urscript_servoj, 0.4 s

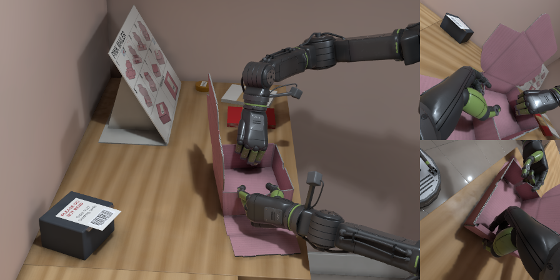R joints 71 32 -73 85 82 -74 -45, 523 -111 27, 15 -27 -95, 0 96 -27, 1, tips 16 32 122, 18 51 121, 6 45 70, -10 41 62, -21 40 56. L joints 34 46 -51 95 121 -14 17, 539 89 73, 5 -98 -17, -100 -6 3, 28, tips 15 -17 124, 15 -77 125, 6 -43 74, -10 -41 66, -22 -39 59. Torso joints 352. Base. Camera 747 1318 872, -7 -87 -48, -100 7 3
servoj([1.2370, 0.5565, -1.2711, 1.4844, 1.4305, -1.2950, -0.7778]) # right
rq_move(252) # right
set_thumb([0.016, 0.032, 0.122]) # right
set_index([0.018, 0.051, 0.121]) # right
set_middle([0.006, 0.045, 0.070]) # right
set_ring([-0.010, 0.041, 0.062]) # right
set_little([-0.021, 0.040, 0.056]) # right
servoj([0.5900, 0.8066, -0.8848, 1.6557, 2.1159, -0.2404, 0.2936]) # left
rq_move(180) # left
set_thumb([0.015, -0.017, 0.124]) # left
set_index([0.015, -0.077, 0.125]) # left
set_middle([0.006, -0.043, 0.074]) # left
set_ring([-0.010, -0.041, 0.066]) # left
set_little([-0.022, -0.039, 0.059]) # left
set_torso([0.352])
set_base([0.000, 0.000, 0.0000])

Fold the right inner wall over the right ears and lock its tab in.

servoj([1.2348, 0.5624, -1.2690, 1.4794, 1.4365, -1.2972, -0.7964]) # right
rq_move(255) # right
set_thumb([0.017, 0.057, 0.114]) # right
set_index([0.020, 0.034, 0.113]) # right
set_middle([0.006, 0.045, 0.066]) # right
set_ring([-0.010, 0.042, 0.058]) # right
set_little([-0.021, 0.040, 0.053]) # right
servoj([0.5800, 0.7970, -0.8795, 1.6438, 2.1172, -0.2479, 0.2826]) # left
rq_move(171) # left
set_thumb([0.011, -0.014, 0.124]) # left
set_index([0.013, -0.079, 0.125]) # left
set_middle([0.006, -0.043, 0.075]) # left
set_ring([-0.010, -0.041, 0.065]) # left
set_little([-0.021, -0.039, 0.060]) # left
set_base([0.000, 0.000, 0.0003])
